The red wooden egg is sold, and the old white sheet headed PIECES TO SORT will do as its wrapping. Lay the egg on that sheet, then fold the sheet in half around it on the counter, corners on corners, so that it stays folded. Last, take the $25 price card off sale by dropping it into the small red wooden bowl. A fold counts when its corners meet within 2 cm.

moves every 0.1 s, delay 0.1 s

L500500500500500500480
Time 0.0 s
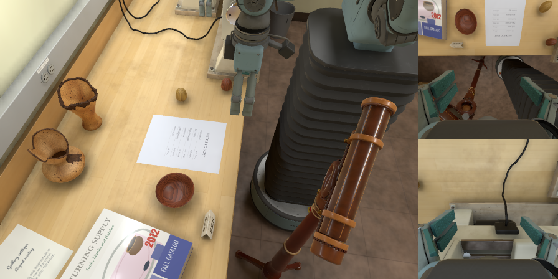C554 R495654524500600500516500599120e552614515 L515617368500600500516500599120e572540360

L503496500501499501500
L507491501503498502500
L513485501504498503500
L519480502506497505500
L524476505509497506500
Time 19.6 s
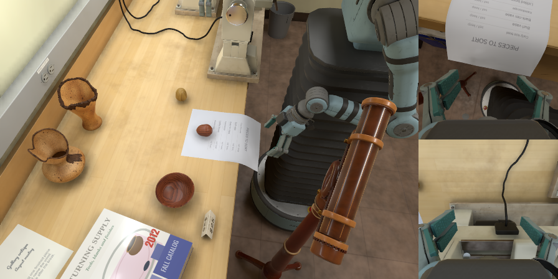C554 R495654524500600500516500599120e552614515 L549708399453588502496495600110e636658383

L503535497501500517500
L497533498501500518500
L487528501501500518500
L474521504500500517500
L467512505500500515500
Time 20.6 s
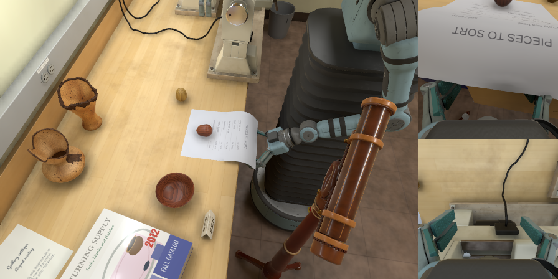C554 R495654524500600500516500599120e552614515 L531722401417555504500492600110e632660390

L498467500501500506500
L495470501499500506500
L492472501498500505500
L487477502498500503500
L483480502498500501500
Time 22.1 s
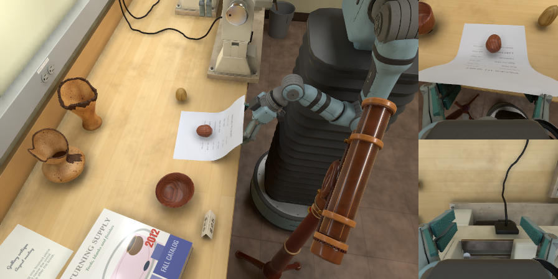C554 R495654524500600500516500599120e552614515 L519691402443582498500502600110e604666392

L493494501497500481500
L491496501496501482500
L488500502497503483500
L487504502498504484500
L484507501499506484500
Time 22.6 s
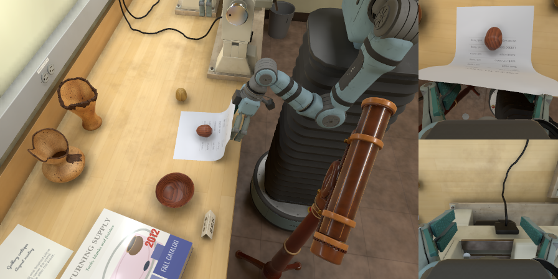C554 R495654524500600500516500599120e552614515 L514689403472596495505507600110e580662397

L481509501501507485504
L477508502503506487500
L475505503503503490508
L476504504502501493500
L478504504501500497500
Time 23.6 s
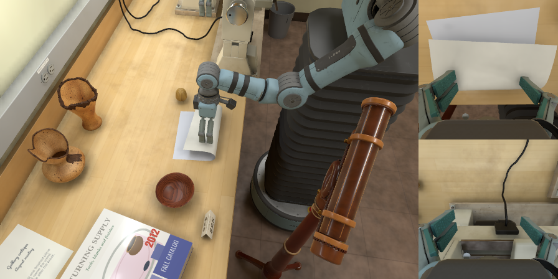C554 R495654524500600500516500599120e552614515 L495695406501600500516500599118e554646399

hold
hold
L501493499501500504500
L504483499502500508494
L508474499503500513500
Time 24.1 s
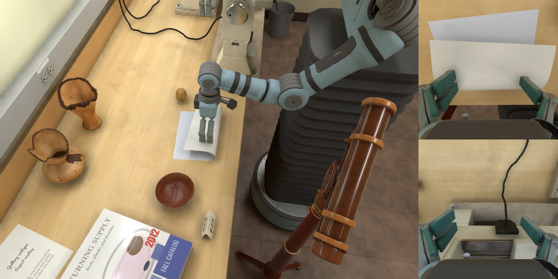C554 R495654524500600500516500599120e552614515 L496692406496600501516500599118e558649398

L511468498504500516491
L514466498505500517500
L516468497505500516500
L514475498504501512500
L510483499503501508500
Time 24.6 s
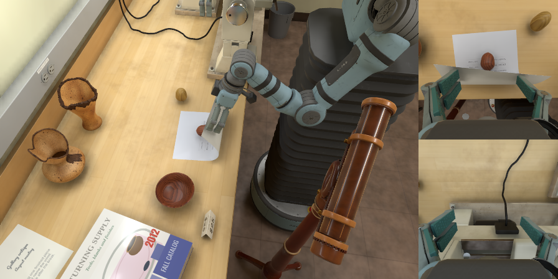C554 R495653524500600500516500599120e552614515 L503675404465594508516497599109e571657388

L504492500502500504500
hold
hold
hold
hold
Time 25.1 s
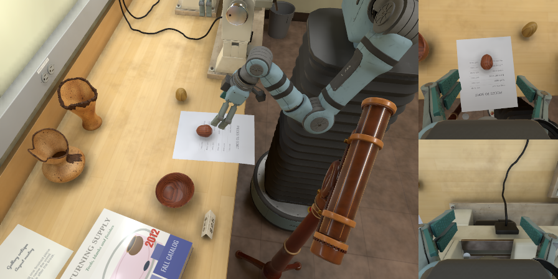C554 R495654524500600500516500599120e552614515 L504672404460591510517496599109e572657386

hold
hold
hold
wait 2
L500510500499501497500
L500521500497501493494
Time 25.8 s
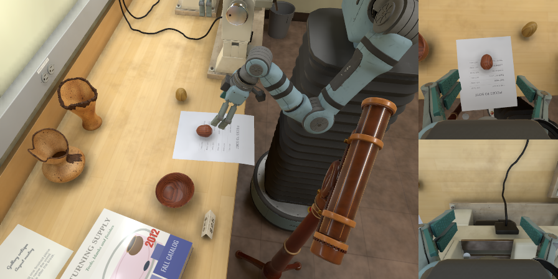C554 R495654524500600500516500599120e552614515 L504672404461592510517496598109e572657386

L500532501495501489500
L500540501494502487492
L500545501494502488500
L500544500495501492500
L501536500
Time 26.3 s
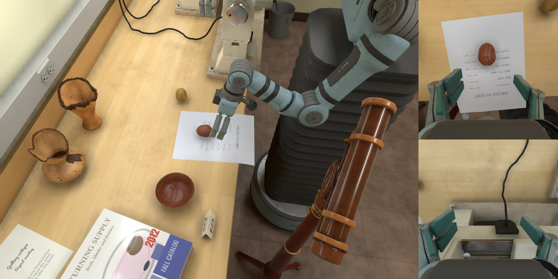C554 R495654524500600500516500599120e552614515 L504693405481598503520501598100e571658395

L502527500499500500500
L501517500
L502509499
L506505499500501501500
L512503498500502500500
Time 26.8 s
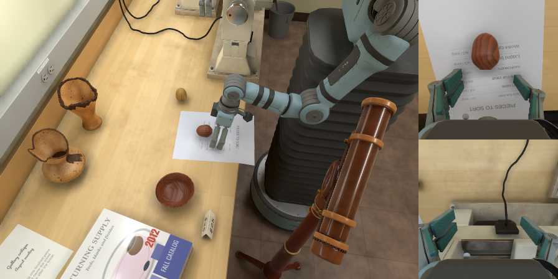C554 R495654524500600500516500599120e552614515 L505704405482598501520502598100e574659395

L518502496500503500500
L522502495500504500500
L520503495500504499500
L515503496500503499500
L508502498
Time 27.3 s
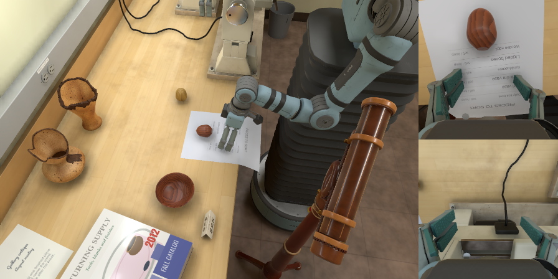C554 R495653524500600500516500599120e552614515 L514704403482598502526502596100e582662391

hold
L501503500
hold
hold
L501497500
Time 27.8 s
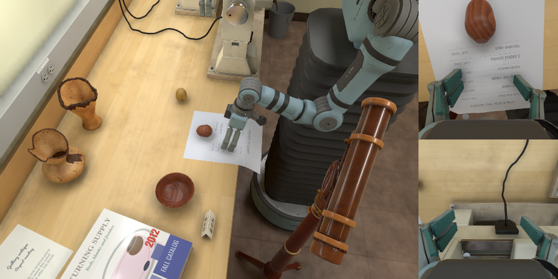C554 R495654524500600500516500599120e552614515 L515704403482598502527502596100e582662391

L502492499500499500500
L509490499501496501503
L518491498502493503506
L527495497503489505500
L533500496503486506509
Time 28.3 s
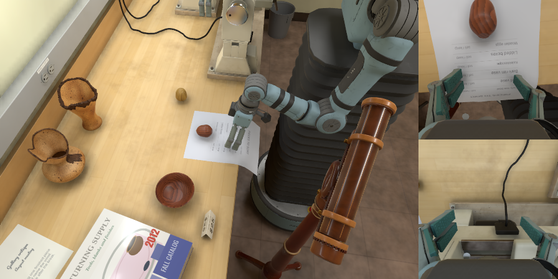C554 R495654524500600500516500599120e552614515 L520700402479598503519501598100e591664388

L536503495503485506500
L537504495503486506500
L539508495503489508500
L539512494502494510500
L534512495501498509500
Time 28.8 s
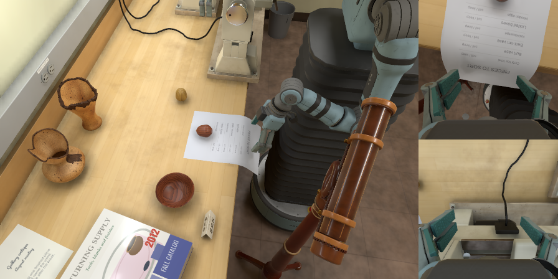C554 R495654524500600500516500599120e552614515 L540702399464593502496497600109e621663382

L525509496501500507500
L514505498500500504500
L504502500
hold
hold
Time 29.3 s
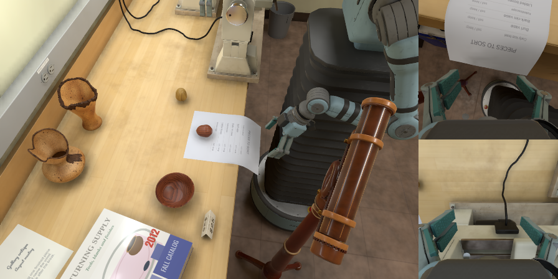C554 R495653524500600500516500599120e552614515 L549706398456590502495496600109e632658381

L502523499501500504500
L505545499501500508500
L504550499500500508500
L498549501500500507500
L484543503500499507500
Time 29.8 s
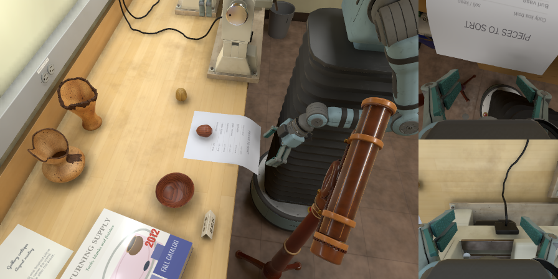C554 R495653524500600500516500599120e552614515 L550724398448585502496495600109e635658386

L471536504500499507500
L463527506500500505500
L462516506500500503500
L473503504500500503500
L488492502500500505500
